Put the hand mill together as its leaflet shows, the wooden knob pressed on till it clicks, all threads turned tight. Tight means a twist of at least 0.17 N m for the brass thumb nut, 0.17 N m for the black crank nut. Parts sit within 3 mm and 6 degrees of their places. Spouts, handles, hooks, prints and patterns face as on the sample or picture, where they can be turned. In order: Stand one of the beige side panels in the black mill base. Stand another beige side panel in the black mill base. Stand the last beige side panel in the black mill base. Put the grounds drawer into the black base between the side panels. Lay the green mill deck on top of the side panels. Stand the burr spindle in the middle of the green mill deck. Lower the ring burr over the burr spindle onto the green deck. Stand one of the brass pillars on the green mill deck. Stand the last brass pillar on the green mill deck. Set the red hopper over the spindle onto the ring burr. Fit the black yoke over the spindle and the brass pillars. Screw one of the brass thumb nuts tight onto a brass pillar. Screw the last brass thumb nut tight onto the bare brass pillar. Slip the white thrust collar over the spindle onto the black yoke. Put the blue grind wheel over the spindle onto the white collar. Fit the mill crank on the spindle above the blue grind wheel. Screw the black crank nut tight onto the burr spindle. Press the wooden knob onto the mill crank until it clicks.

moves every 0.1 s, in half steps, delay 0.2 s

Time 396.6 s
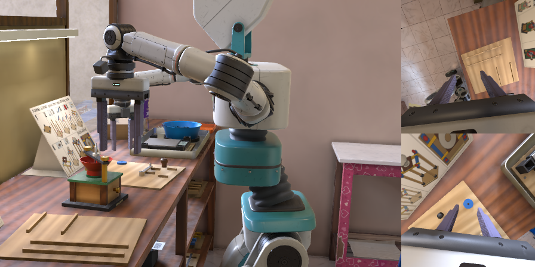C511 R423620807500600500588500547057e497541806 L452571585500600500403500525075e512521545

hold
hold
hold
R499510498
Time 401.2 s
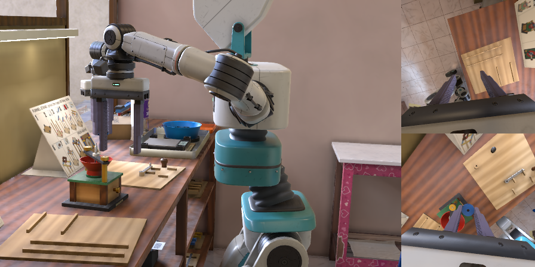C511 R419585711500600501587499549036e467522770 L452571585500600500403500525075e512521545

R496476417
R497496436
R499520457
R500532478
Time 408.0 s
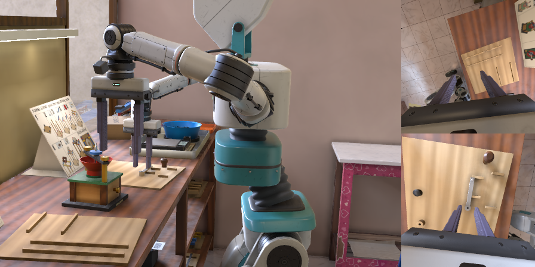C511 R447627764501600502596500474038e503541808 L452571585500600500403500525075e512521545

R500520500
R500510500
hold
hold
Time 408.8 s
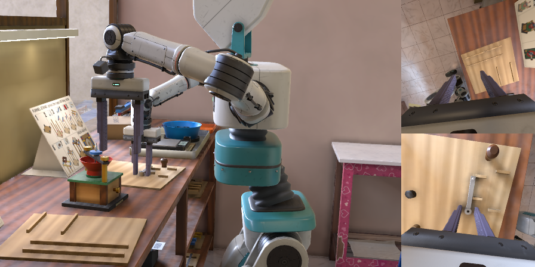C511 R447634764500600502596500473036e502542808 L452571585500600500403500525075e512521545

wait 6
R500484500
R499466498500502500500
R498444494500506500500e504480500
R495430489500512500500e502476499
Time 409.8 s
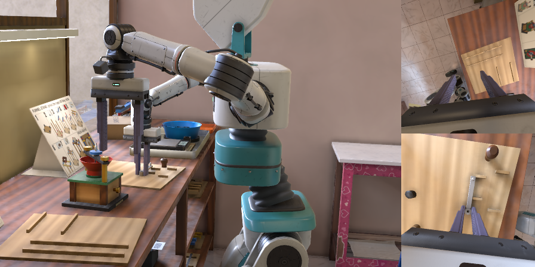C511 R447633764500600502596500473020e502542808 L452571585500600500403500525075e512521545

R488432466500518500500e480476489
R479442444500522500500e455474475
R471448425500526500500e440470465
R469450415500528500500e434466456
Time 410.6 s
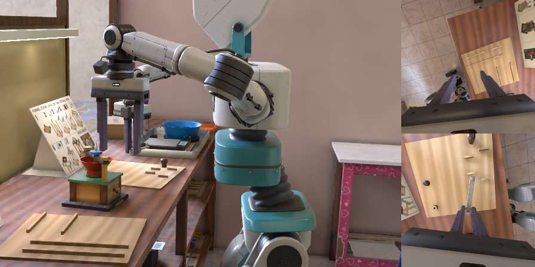C511 R439608743500600502584501446020e488531798 L452571585500600500403500525075e512521545

R467450412498530501500
R468452414501530502500
R468452414501530502500
R466450413498530501500
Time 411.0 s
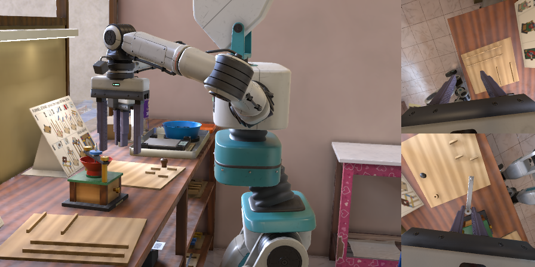C511 R432597723500600501569500428020e475524784 L452571585500600500403500525075e512521545

R466450413498530501500
R469452415499530503500e476470417
R471456421499528503500e484472420
R475466430499524503500
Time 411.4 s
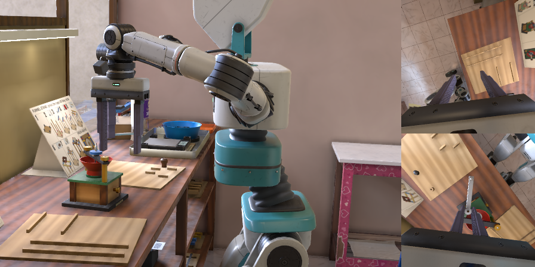C511 R425586704501600501551500414020e467518766 L452571585500600500403500525075e512521545

R481492449498518501500
R487516469498514501500
R492530486500510500500
R498530494500506500500
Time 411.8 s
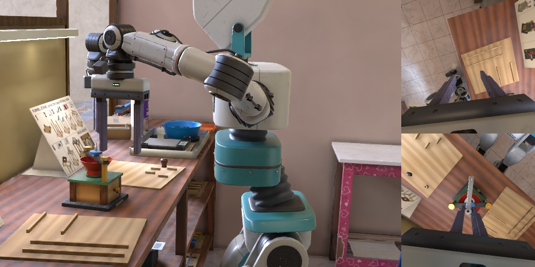C511 R420579689500600501534501406020e464514750 L452571585500600500403500525075e512521545

R499518498
R501506502
R501500502
hold
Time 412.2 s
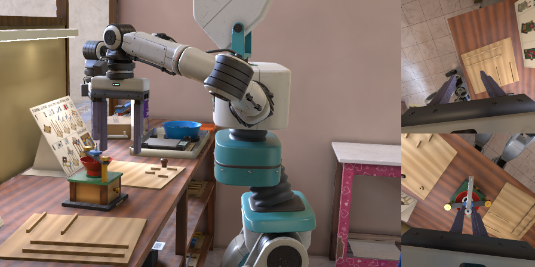C511 R419585687500600500529500404020e462517748 L452571585500600500403500525075e512521545

R500500500
R500504500501502497500
R500508500502506495500
R500510500502506495500
R500510500502504495500
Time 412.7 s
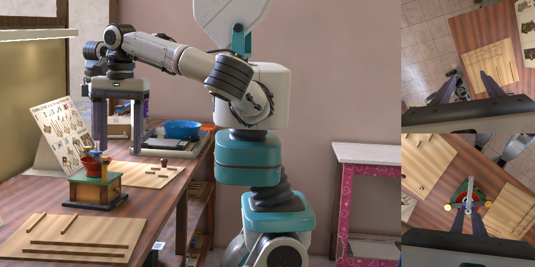C511 R419585687501600500529500404020e462517748 L452571585500600500403500525075e512521545

R501510502
R501510502
R500510500
R500510500
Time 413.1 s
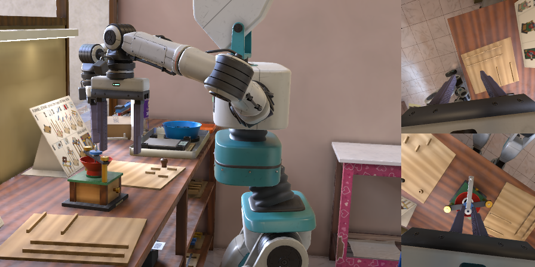C511 R419588687504600502525501403020e461518746 L452571585500600500403500525075e512521545

R500512500
R498510501
R498510501
R500510500
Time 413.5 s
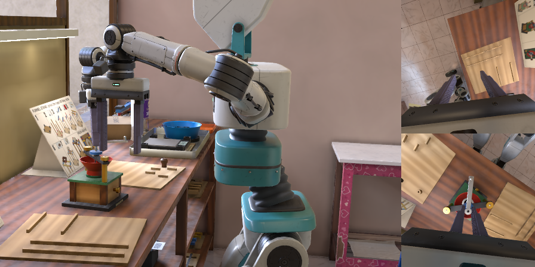C511 R419590687504600502526501403020e461519747 L452571585500600500403500525075e512521545

R500510500
R500510500
R500510500
R500510500
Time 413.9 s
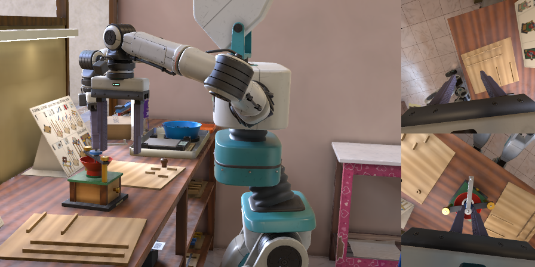C511 R419592687504600502526501403020e460520747 L452571585500600500403500525075e512521545

hold
hold
R500502500500500500515
hold
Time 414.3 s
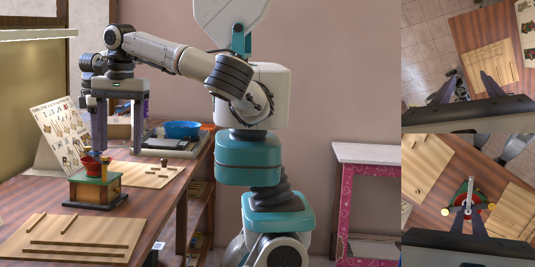C511 R419594687504600502526501403020e460521747 L452571585500600500403500525075e512521545

hold
R500500500
hold
hold
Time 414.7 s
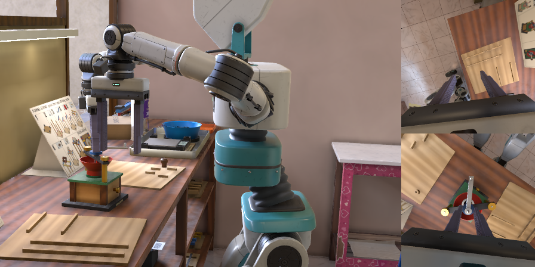C511 R419594687504600502526501403035e460521747 L452571585500600500403500525075e512521545

R500482500
R499462498500500500506
R500444500500496500500
R498438505500492500500
R496458521500486500500
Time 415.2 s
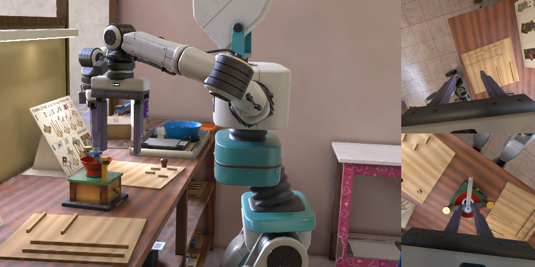C511 R419589687504600502526501403035e461520747 L452571585500600500403500525075e512521545

R495488539500478500500
R493512561498472501500
R491524577498466501500
R491530586500462500500
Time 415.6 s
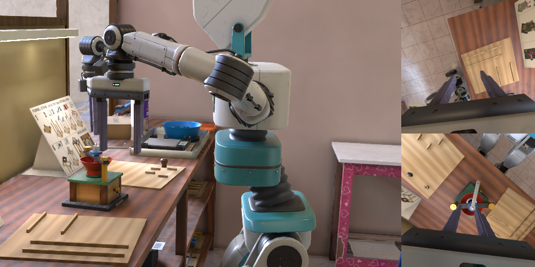C511 R418582693503600502539500408041e462517749 L452571585500600500403500525075e512521545

R490532589500462500500
R490532589500462500500e520516563
R490532589500462500500
R491530586500462500500
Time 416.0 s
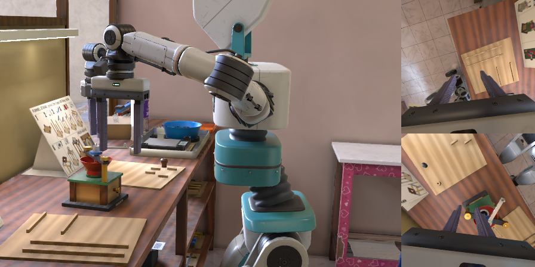C511 R415588712502600502563500422041e465521764 L452571585500600500403500525075e512521545

R491532588500462500500
R490530589498462501500
R489530587498462501500
R489532587500462500500
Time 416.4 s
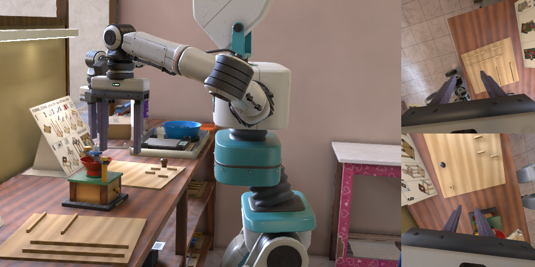C511 R413595732502600502582500443041e470525777 L452571585500600500403500525075e512521545

R489532587501460502500
R491532586501460502500
R491530586500462500500e522514527
R489530587500462500500
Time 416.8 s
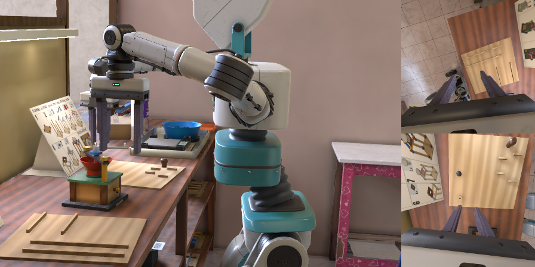C511 R411602751500600501595500470041e475531786 L452571585500600500403500525075e512521545

R489530587498462501500
R492536584498462501500
R492542579501462502500
R494554557501468502500
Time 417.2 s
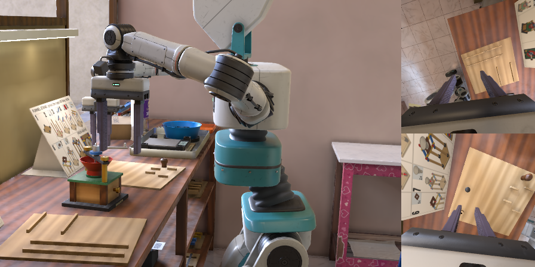C511 R409609770500600500600500498041e480535792 L452571585500600500403500525075e512521545

R496564532500478500500
R497558514500486500500
R499540503500492500500
R500520500
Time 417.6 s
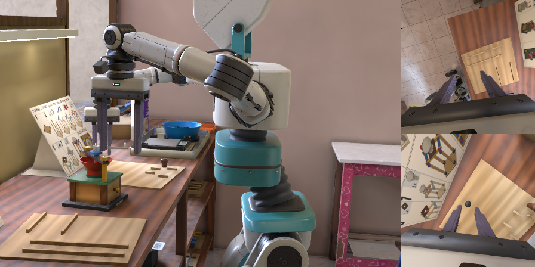C511 R408621781500600499598500519041e481541794 L452571585500600500403500525075e512521545

hold
hold
hold
R500510500
R500522500
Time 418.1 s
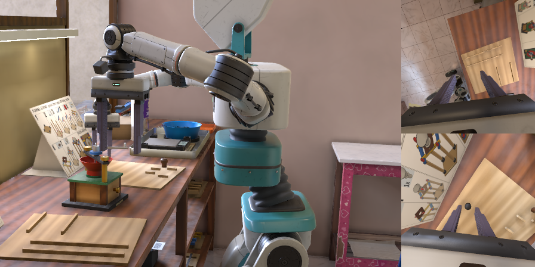C511 R408625781500600499598500521041e480544794 L452571585500600500403500525075e512521545

R499532498
R497532499
R500528500
R500520500
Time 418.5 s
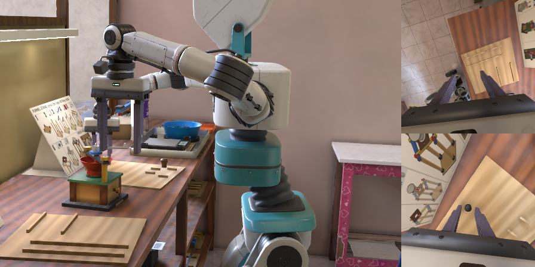C511 R407630781500600499598500521041e480545793 L452571585500600500403500525075e512521545

R500510500
hold
R500500500
R500500500501500502469
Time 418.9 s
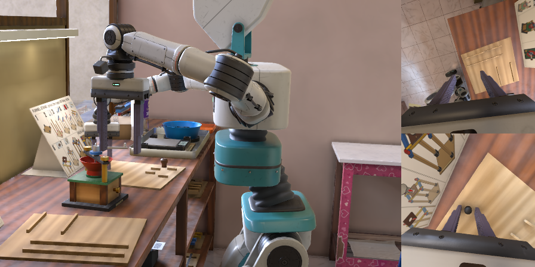C511 R407634781500600499598500521041e479547793 L452571585500600500403500525075e512521545

hold
hold
hold
hold
hold
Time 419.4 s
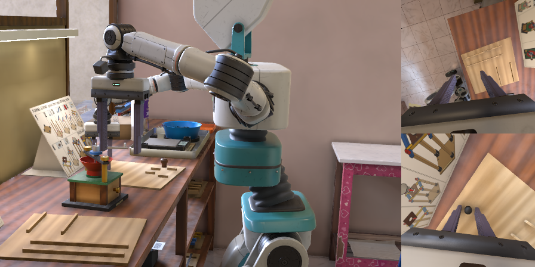C511 R407634781499600500598501521034e480547793 L452571585500600500403500525075e512521545

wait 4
R500484500500498500500
R499464498500496500500
R500440494500490500500e503470503
R503428486501484497500e504460500
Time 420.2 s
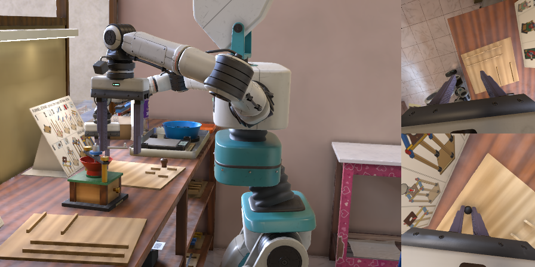C511 R407633781499600500598501522022e480547793 L452571585500600500403500525075e512521545

R506434463501474497500e501468497
R509450438499468498500
R510458424500464500500
R509460418500462500500
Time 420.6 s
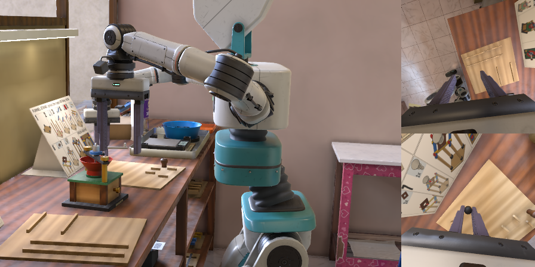C511 R408619777500600500594500534022e480540794 L452571585500600500403500525075e512521545

R511462417499462498500
R509462418499462498500
R509460418498462501500
R510460416498462501500
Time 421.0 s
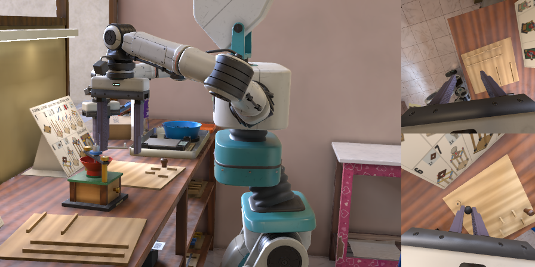C511 R410610760500600500581500558022e478536791 L452571585500600500403500525075e512521545

R510462416499462498500e477474466
R509462418499462498500
R509462418500462500500
R511462417500462500500
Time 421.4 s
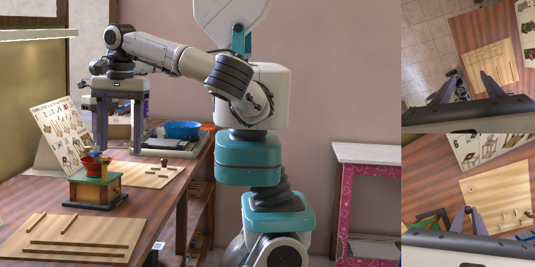C511 R412602741500600500561500579022e474532785 L452571585500600500403500525075e512521545

R511460417498462501500
R509460418498462501500
R509462418500462500500
R511462417499462498500
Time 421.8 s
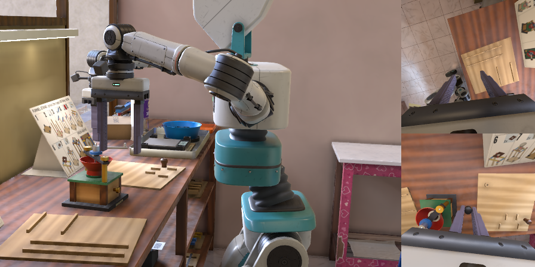C511 R415593723500600500535500594022e469528776 L452571585500600500403500525075e512521545

R511460417499462498500
R510462420500464500500
R508464421498464501500
R508470425498466501500e490480441
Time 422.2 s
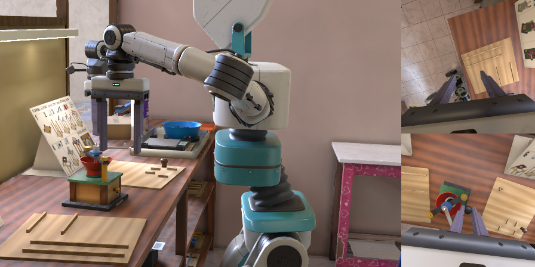C511 R417584705501600500506500600022e464524764 L452571585500600500403500525075e512521545

R506492443500472500500
R504516464500478500500
R501532482498484501500
R501532493498492501500 L499500503500500500460
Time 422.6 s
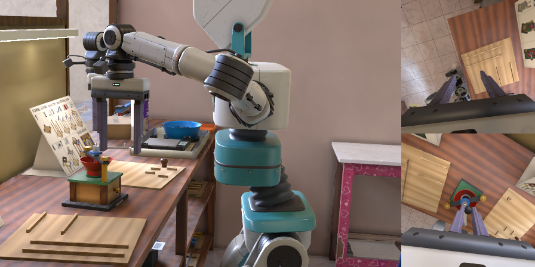C511 R419578691501600500484501599022e461521751 L452571585500600500403500525075e512521545

R500520500 L496500510499506503460
L490502522495512504460
R501502502500498500500 L482502540490520506460
L473502555487526510479
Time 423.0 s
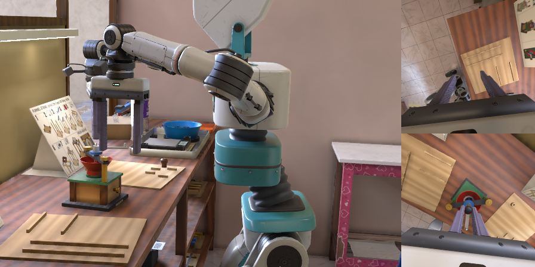C511 R419584687500600499474501597022e460524750 L451571586500600500404500527073e512521545

R500500500500500500500 L468502563486530512500
L469502565486532512500
L470502567486532514500e461458542
L468502568486532514500e463458546
